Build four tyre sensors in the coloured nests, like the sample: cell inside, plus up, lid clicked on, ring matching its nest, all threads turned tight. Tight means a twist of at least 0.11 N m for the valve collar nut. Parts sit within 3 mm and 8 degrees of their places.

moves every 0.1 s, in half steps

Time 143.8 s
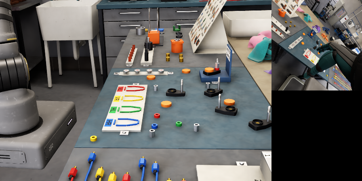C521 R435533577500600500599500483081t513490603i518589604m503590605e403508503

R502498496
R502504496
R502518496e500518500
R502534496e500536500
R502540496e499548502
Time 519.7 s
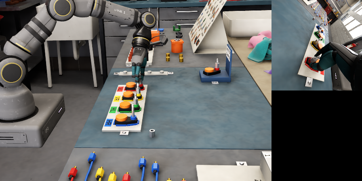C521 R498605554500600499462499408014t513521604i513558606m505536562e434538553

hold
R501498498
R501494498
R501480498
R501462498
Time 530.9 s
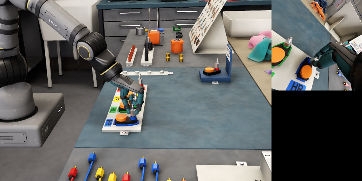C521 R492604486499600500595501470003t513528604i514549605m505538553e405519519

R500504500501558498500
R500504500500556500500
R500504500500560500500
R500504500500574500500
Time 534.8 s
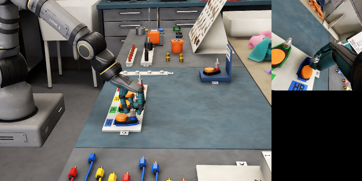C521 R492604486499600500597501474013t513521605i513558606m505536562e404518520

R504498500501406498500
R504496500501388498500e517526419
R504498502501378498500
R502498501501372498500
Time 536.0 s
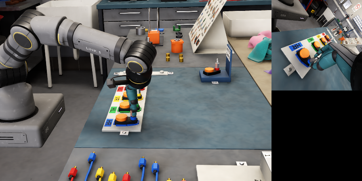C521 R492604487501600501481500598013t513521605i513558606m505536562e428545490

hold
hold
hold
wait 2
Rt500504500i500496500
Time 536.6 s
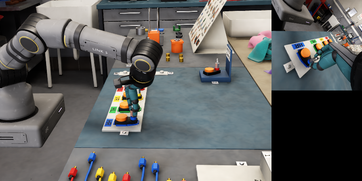C521 R492604487500600500472500596013t513521605i513558606m505536562e430547490

Rt500506500i500494500
Ri500494500
Rt500505500i500493500
Rt500505500i500493500
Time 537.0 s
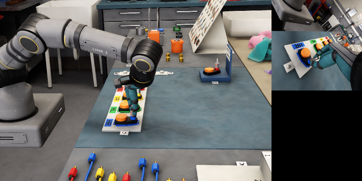C521 R492604487500600500472500596005t513526605i513551606m505536562e430547490

Rt500500499
Rt500507498i501493497m500500499
Rt501513495i502487494m500500498
R501502498500502500500t502519494i503484493m500500497
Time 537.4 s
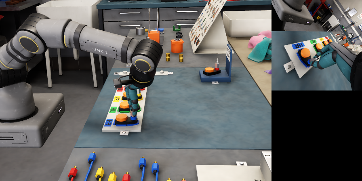C521 R492604487500600500472500596003t513527605i513548605m505536562e430547490

R501502498500520500500i503485494m500500497
R500504500500542500500m500500497
R500504500500576500500m500500497
R500504500500600500500
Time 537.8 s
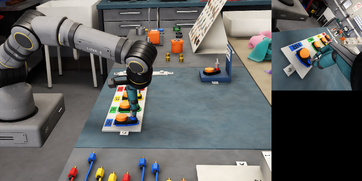C521 R492604487500600500492500600002t512528604i515549606m505536558e426543490

R501502498500618500500i501484493m500500497
R501502498500628500500
R501502498500632500500
R499502497500632500500t505517494i503485494m500500498
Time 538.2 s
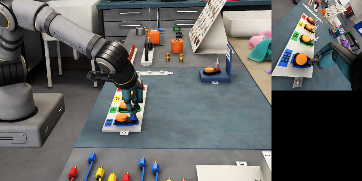C521 R492604487500600500560501580002t511528604i513548605m506536555e413530496

R499502497501632498500
R499502497501630498500
R498504499500624500500m500501499
R498504499500612500500
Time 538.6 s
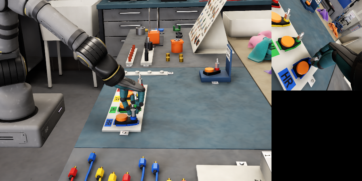C521 R492604486499600500599501515002t512528604i515549606m506537553e406521512

R498502499500594500500
R500502500499576497500
R502502501498562499500
R501502503500556500500
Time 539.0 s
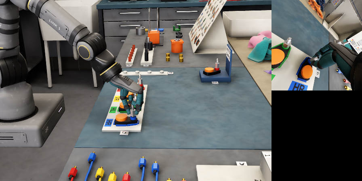C521 R492604486500600500594500465002t512529604i515549606m506537553e405518521

R502502501500554500500
R502504501500558500500
R502504501499572502500t505516494
R500502500499590502500
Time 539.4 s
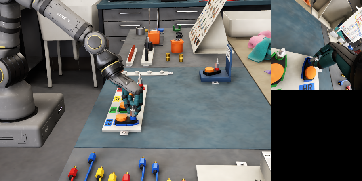C521 R492604486500600501576501435002t512529604i515549606m506537553e406518524

R501502498497608501500
R501502498497622501500
R503502499496628503500
R503502499496630503500
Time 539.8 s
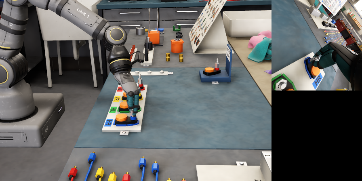C521 R492604486501600501519501402002t513529604i515549606m506537553e415521525

R502502501498630504500e596550491
R501502503499624502500t505516494i501483493
R501504503499604502500
R499504502499580502500
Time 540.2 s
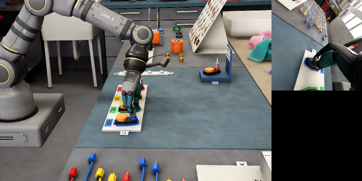C521 R492604486501600500449501414003t515528604i513549605m506537553e430529523

R499502502499550502500
R500502500
R503502499501508503500t501516494i503485494
hold
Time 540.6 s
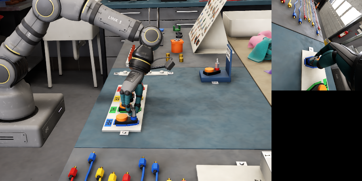C521 R491604487501600500431500427002t517528604i513549605m506537553e434533523

hold
hold
R501500498t500508497i501492497
R501498498t499500500i499500500
R501498498500498500500t500499500i500501500
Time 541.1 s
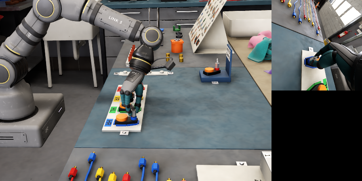C521 R491604486500600500431500427005t516527604i513550606m506537553e434533522

R501498498500492500500t500499500i500502500
R500498500500476500500t500499500i500502500
R502498501500454500500t501498500i500502500
R500500500499424502500t499494500i499506500m500500503
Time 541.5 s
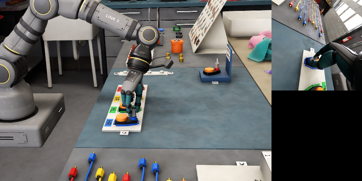C521 R492604486500600500445500417008t516525604i514553606m506537553e432531523

R501500498500400500500t498495500m500500504
R501498498500382500500t497497500m500500505
R501498498500374500500
R500498500498370499500m500501503
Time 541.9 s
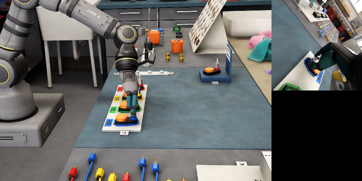C521 R492604486499600500511500401014t514521604i513558606m506537558e419523525

R500500500498372499500t499500500m500500502
R499498502501380498500
R502498501501392498500m500500502
R503498499501410498500
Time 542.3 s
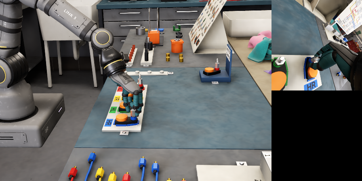C521 R492604487499600500572501431014t513521604i513558606m506537560e407519524

R504498497499426497500
R503498495501440498500m500500501
R503498495501446498500
R502498496500444500500m500499501
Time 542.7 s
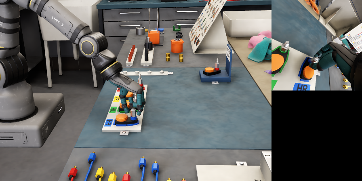C521 R492604486500600500592500461014t513521604i513558606m506537562e405518522

R503500499500438500500
R502500501500424500500
R504500502501408498500
R504498500501390498500e519524425
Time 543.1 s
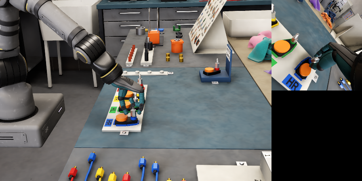C521 R492604487499600500600501506014t513521604i513558606m506537562e406519516

R504496500501376498500
R503498499501370498500
R500500500501368498500
R498502499501368498500
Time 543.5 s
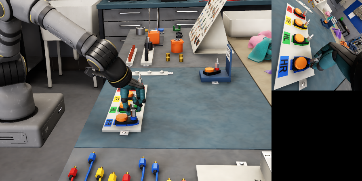C521 R492604487500600499568500574014t513521604i513558606m506537562e411526501

R498502499500370500500
R498502499499372502500
R498502499499378502500
R498502499499396502500
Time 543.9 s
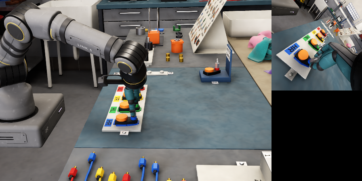C521 R492604487501600500499500600014t513521604i513558606m506537562e423539492

R499502502499420502500
R499500502499452502500
hold
hold
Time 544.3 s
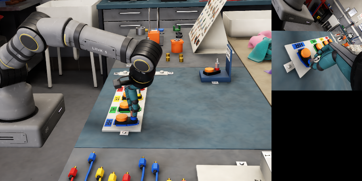C521 R492604487500600500471500596014t513521604i513558606m506537562e430546491

R500500500
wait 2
Rt500505500i500494500
hold
Rt500505500i501493500
